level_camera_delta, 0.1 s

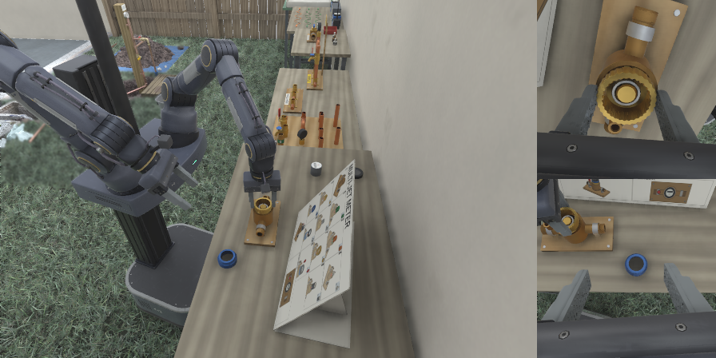R -212 557 587, 62 79 -3, -4 0 -100, 74. L -27 728 719, 0 100 0, -100 0 -5, 58. Base. Camera 1673, -1 66 76, 100 1 0

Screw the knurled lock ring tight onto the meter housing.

R500500500500500500500 L500501500500540500488 B500500500
